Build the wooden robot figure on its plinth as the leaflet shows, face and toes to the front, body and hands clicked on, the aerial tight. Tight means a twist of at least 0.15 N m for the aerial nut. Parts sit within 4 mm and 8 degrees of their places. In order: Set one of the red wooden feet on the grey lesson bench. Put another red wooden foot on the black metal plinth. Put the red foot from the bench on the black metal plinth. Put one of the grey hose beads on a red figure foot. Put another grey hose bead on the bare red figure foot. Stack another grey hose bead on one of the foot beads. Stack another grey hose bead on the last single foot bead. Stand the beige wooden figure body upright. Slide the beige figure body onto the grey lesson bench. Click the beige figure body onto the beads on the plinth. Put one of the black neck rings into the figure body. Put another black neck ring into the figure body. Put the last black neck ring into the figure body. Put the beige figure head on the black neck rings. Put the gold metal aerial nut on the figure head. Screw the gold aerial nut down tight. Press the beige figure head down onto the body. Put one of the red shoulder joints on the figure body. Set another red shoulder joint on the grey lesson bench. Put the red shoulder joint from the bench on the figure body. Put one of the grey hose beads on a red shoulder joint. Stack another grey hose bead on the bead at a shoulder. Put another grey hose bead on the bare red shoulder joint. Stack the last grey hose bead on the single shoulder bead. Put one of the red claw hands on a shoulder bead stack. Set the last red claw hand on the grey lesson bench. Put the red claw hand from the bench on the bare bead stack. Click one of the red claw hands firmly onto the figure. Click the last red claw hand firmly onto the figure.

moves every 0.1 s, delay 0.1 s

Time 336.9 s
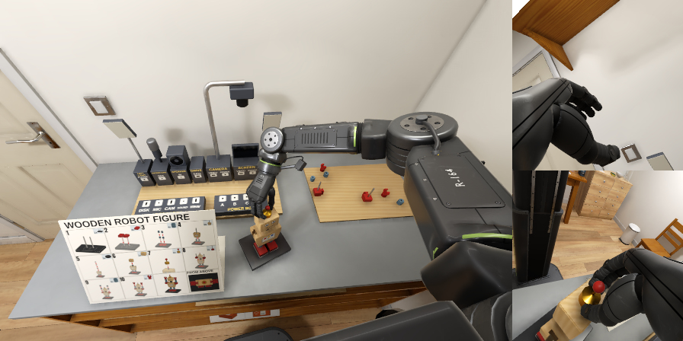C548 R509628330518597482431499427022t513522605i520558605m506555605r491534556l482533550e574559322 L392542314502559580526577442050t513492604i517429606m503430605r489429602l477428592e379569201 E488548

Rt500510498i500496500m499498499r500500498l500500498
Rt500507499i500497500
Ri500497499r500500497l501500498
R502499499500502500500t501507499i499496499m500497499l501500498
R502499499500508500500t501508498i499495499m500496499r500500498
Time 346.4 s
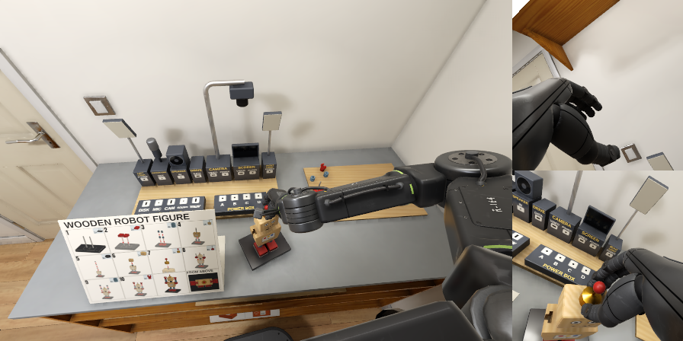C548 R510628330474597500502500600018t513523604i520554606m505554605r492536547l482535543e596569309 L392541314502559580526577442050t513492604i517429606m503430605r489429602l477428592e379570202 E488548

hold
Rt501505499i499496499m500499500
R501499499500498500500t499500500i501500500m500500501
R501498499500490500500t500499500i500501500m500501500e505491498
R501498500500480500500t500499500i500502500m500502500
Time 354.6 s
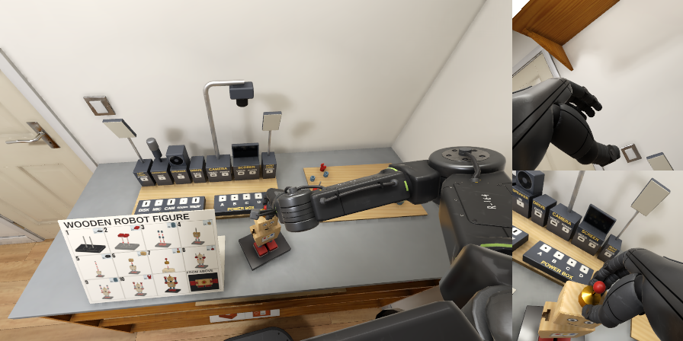C548 R510628330480598500499500600021t511522604i519557605m505554605r492536547l482535543e594569311 L392541314502559580526577442050t513492604i517429606m503430605r489429602l477428592e379569202 E488548

R501499500500458499500t501498500i500502500m500503500e524478488
R501499500499447500500t500497500i500503500m500503500
R501499500499441501500t500498500i500501500m500502500e516465493
R500498500500444502500
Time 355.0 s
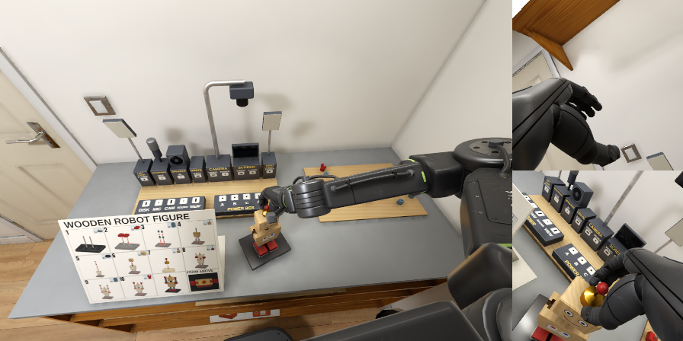C548 R510628329485598491453501588026t512520604i519560605m505558605r492536547l482535543e599562309 L392541314502559580526577442050t513492604i517429606m503430605r489429602l477428592e379569202 E488548

R500498502500454502500i500499500
R499498502501468502500e491475507
hold
R500498500500493501500m500501500r500500501l501498502
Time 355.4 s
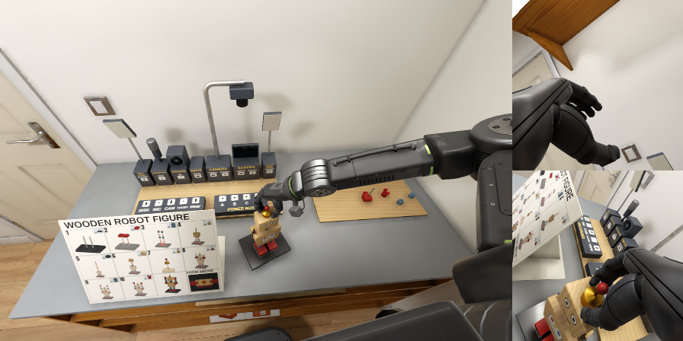C548 R510628330490598484416500555027t512519604i519559605m505559605r492536547l482535543e599551309 L392541314502559580526577442050t513492604i517429606m503430605r489429602l477428592e379569201 E488548

Ri500501500r500498505l500499504
Rm501501500r500499504
R501500499r500499506l500500502
Rl500500503
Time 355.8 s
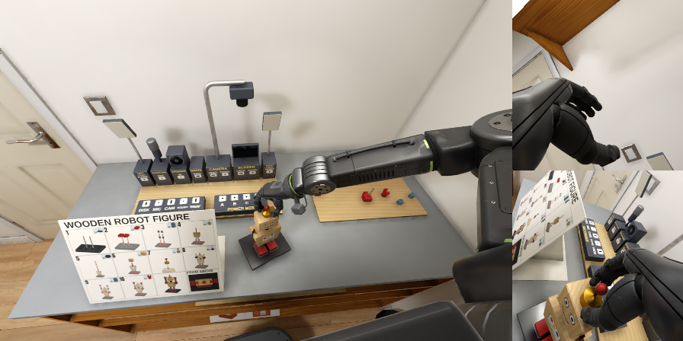C548 R510628330490598484414500552028t512519604i519560605m505559605r492535551l482534546e599550310 L392541314502559580526577442050t513492604i517429606m503430605r489429602l477428592e379569202 E488548

Rt501502500i501498500m500497500r500499504l501499504
R501500499t501504500i501496500m500495500
Rm500495500
Rt500503500i500496500m500495500
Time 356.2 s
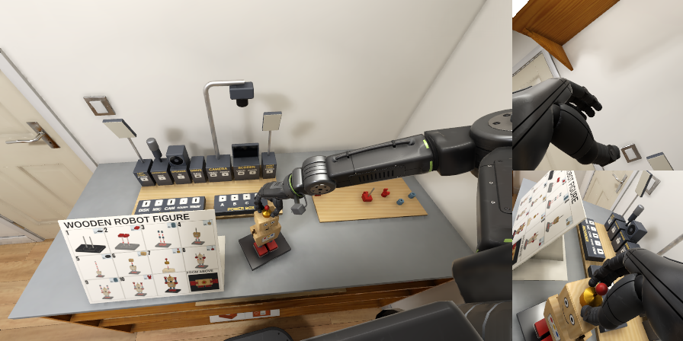C548 R510628330490598484414500552023t513521604i520557605m505556605r492534556l482532550e599550310 L392541314502559580526577442050t513492604i517429606m503430605r489429602l477428592e379569201 E488548

Rt500498500i500496500m500500499
Rt500499500i499500500m500499499
Rt501509498i499498499m500496498r500500499l500500499
Rt501517496i499494498m499492498r500500497l500500498
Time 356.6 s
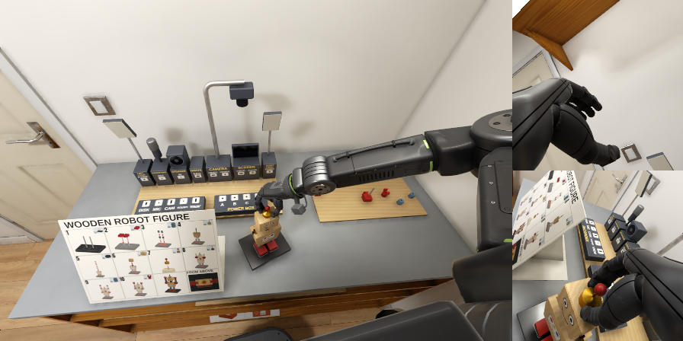C548 R510628330490598484414500552022t513520604i520555605m505555605r492534556l482532550e599550310 L392541314502559580526577442050t513492604i517429606m503430605r489429602l477428592e379569202 E488548

Rt501512497i499494498m500494498l501500498
Rt501512497i499493498m500493498l501500498
Rt501513496m500492497r500500498l501500498
R501499498500504500500r500500498l500500498
R501500498500509500500r500500498l500500498
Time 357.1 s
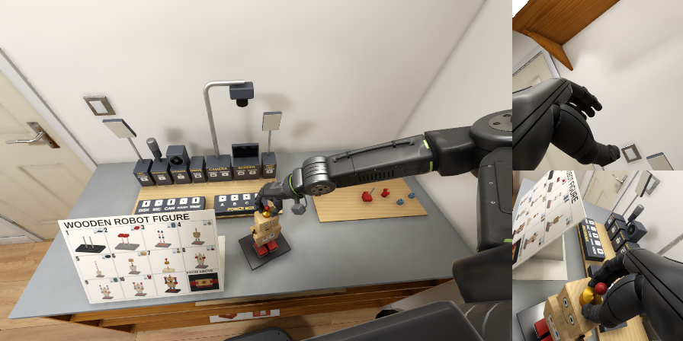C548 R510628330490598484414500552019t513523604i520555605m505554605r492534553l483533547e599550310 L392541314502559580526577442050t513492604i517429606m503430605r489429602l477428592e379569201 E488548

R501500498500516500500r500500498l500500498
R502501499500522500500
R502501499500526500500t503514496r500500498l500501498
R502501499500528500500m499491496r500501498
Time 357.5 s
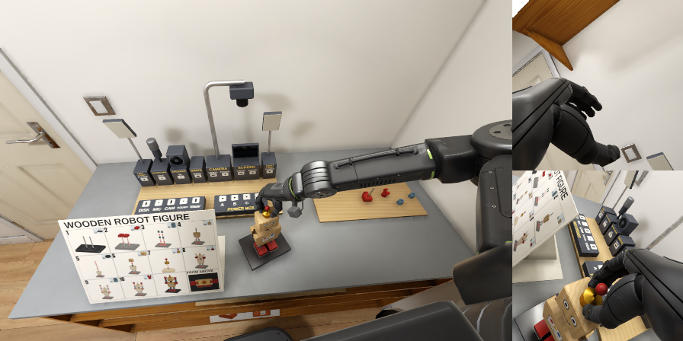C548 R510628330488598485423500564018t511523604i520554605m506554605r492533550l482533545e601555308 L392541314502559580526577442050t513492604i517429606m503430605r489429602l477428592e379569201 E488548

R501500499501528500500t504516496i499492498m499490496
R501500498501528500500t504518495i499491498m499489496l500501499
R500500498501527500500t504519494i498490497r500501499
R501500498500527500500e489513506
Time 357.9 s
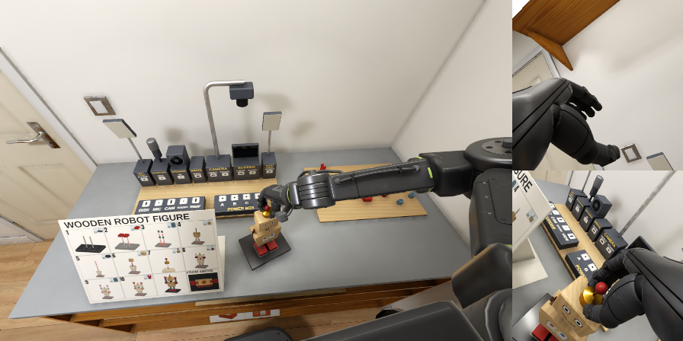C548 R510628330484598490446500584017t511524604i520554605m505553605r492534548l482534543e601561307 L392541314502559580526577442050t513492604i517429606m503430605r489429602l477428592e379569202 E488548

R501500498500527500500t505518494m500490495l500501500
R500500498500527500500
R500500498500523500500r499501499
R500500498500518500500
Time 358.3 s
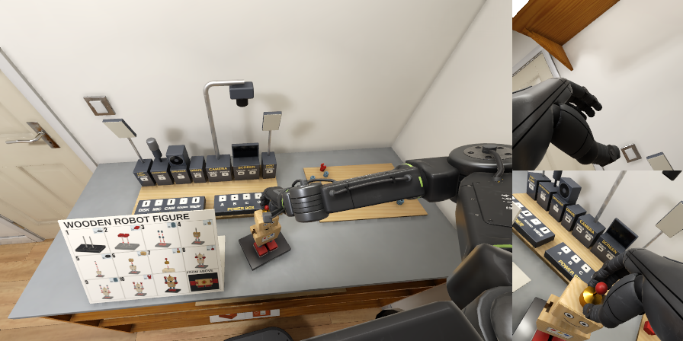C548 R510628330482598495475500597017t511524604i520554605m504553605r492535548l482535543e598566309 L392541314502559580526577442050t513492604i517429606m503430605r489429602l477428592e379569202 E488548

R501500498500511500500
hold
hold
hold
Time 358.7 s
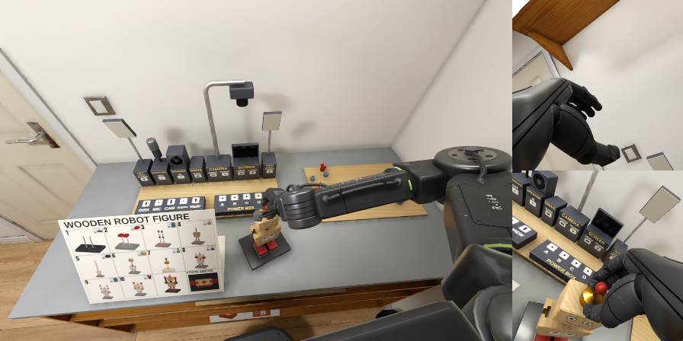C548 R510628330481598498491500600017t511524604i520554605m504553605r491536547l482535543e595568310 L392541314502559580526577442050t513492604i517429606m503430605r489429602l477428592e379569202 E488548

R500499499500500496500t504514496i499492498m500492497e492496506
R500498499501498493500t501505499i500497499m500497499e488490510
R500498499501490493500t500499500i500501500m500501500
R500498500501480496500t500499500m500501500
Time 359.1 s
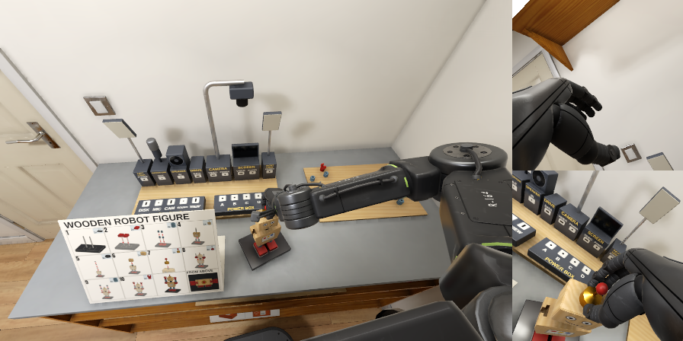C548 R510628330485599499490500599018t511523604i520555605m504554605r491536547l482535543e593567312 L392541314502559580526577442050t513492604i517429606m503430605r489429602l477428592e378569202 E488548

R501498500500465498500t500498500i499502500m500502500
R501499500500452499500t500498500i500502500m500502500e523477488
R502499499500443500500t500497500i500503500m500503500
R501499499500441501500t500498500e510463497
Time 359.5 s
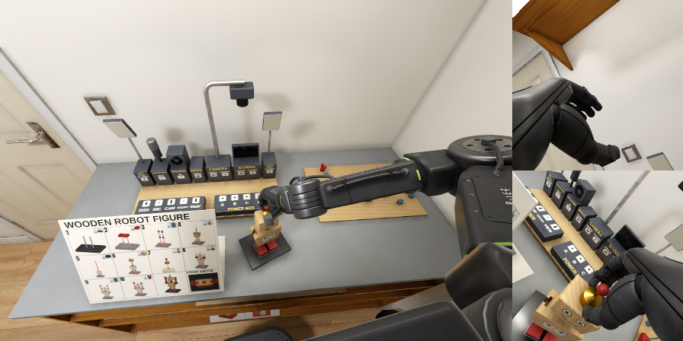C548 R510628330491599494451501587024t511521604i520557605m504556605r491536547l482535543e597562310 L392541314502559580526577442050t513492604i517429606m503430605r489429602l477428592e379569202 E488548

R500498500500449502500t500499500
R499497502500460502500m500501500r500500501l500500501e494472505
R499498502500476502500t501500500
R500498501m501501500r500500503
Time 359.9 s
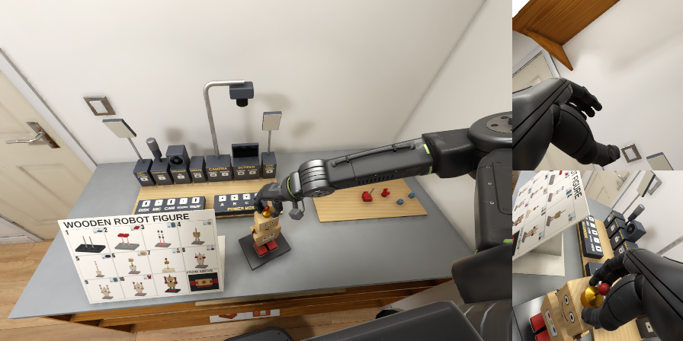C548 R510628329495599489412501548027t511519604i520559605m504559605r491536547l481535543e599551310 L392541314502559580526577442050t513492604i517429606m503430605r489429602l477428592e379569202 E488548

Rt501499500i500501500m501501500r500499502l501498503
Rm501501500r500498505l500499503
Rl501498505
R501500499t501500501r500500503
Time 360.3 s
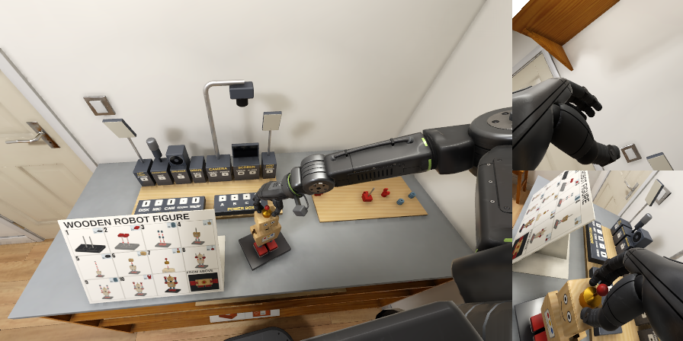C548 R510628330495599489410500543029t512519604i520560605m505560605r491534552l482534546e598550310 L392541314502559580526577442050t513492604i517429606m503430605r489429602l477428592e379569202 E488548

Rt501504501i500495500m500495500r500500503l501499503
hold
Rt500506500i500495500m500495500
Rt500506500i500495500m500495500
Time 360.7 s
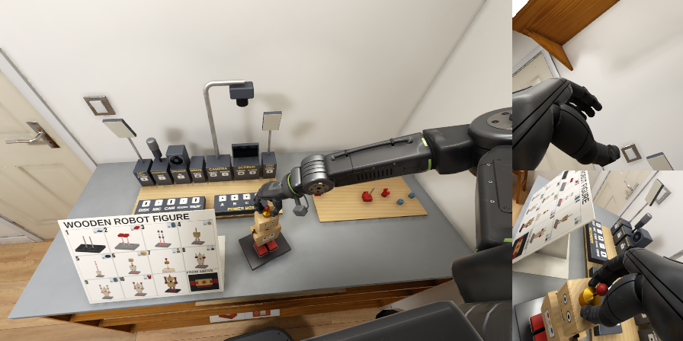C548 R510628330495599489410500543022t513521605i520556605m505556605r491534555l482532550e598550310 L392541314502559580526577442050t513492604i517429606m503430605r489429602l477428592e379569202 E488548

Rt500501500i500499500m500497500
Rt501509497i499495498m500496498r500500499l500500499
Rt502518494i499492497m500493496r500500498l500500498
Rt502525491i498489496m500490495r500500497l501500498
Rt502523492l501500498
R501499498i498488497r500500498l501500498
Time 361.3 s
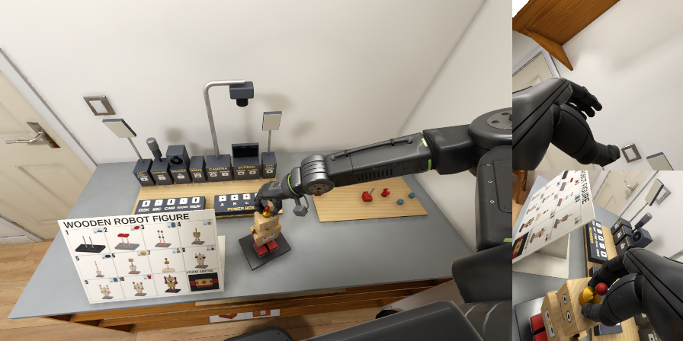C548 R510628330495599489410500543018t513524604i520555605m505554605r491534553l482532549e598550310 L392541314502559580526577442050t513492604i517429606m503430605r489429602l477428592e379569201 E488548

R501499498500502500500r500500498
R501499498500506500500r500500498l500500498
R501500498500512500500
R501501498500519500500r500500498l500500498
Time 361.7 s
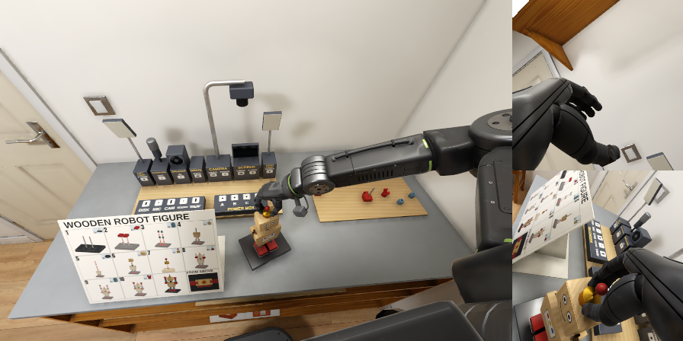C548 R510628330494599489411500545018t512524605i520554606m505554605r492534551l483532546e599550310 L392541314502559580526577442050t513492604i517429606m503430605r489429602l477428592e379569201 E488548

R501501498500524500500
R501501499500527500500
R501501499500528500500t506522492r500501498l500501499
R501501500500528500500
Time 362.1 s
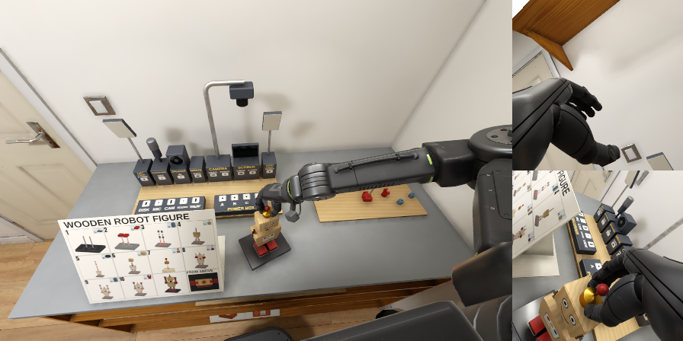C548 R510628329492599491423500564017t509524604i520553605m506554605r492533549l482533545e601557308 L392541314502559580526577442050t513492604i517429606m503430605r489429602l477428592e379569202 E488548

R501501499500528500500t509522492m499489495
R501500499500528500500e490513505
R501500498501528500500t510521492i498489496r500501499l500501499
R501500498501528500500
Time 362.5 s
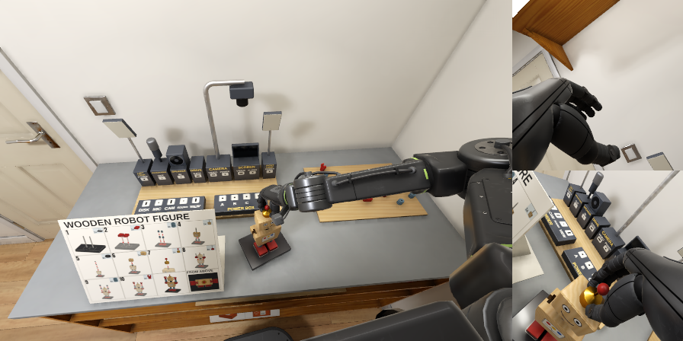C548 R510628330489599493447500585016t508525604i520554606m506554605r492534548l482533544e600562308 L392541314502559580526577442050t513492604i517429606m503430605r489429602l477428592e379569202 E488548

R501500498500525500500
R501500498500521500500t511521493r500501500l500501500
R501500499500515499500
hold
